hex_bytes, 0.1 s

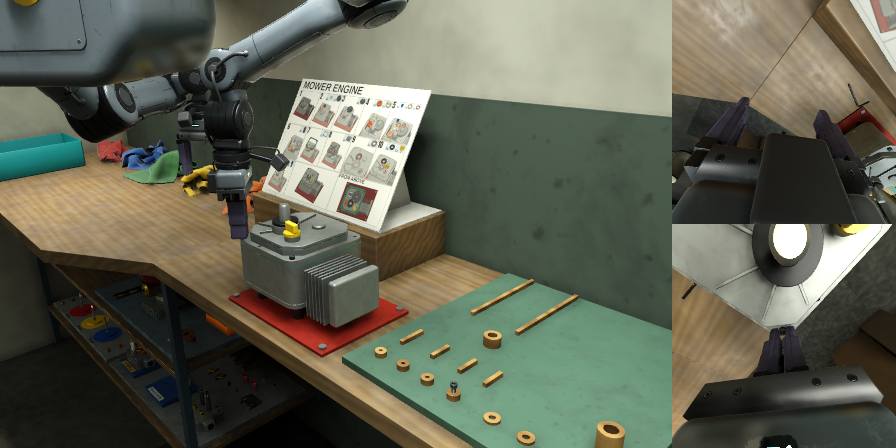R -193 375 1015, -1 100 0, -1 0 -100, 9. L -304 328 1286, 0 100 0, 94 0 -34, 94. Base. Camera 521, -1 34 94, 100 4 0

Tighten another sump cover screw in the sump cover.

8057E78008097FFAA5EF7800800800800800800000800800800
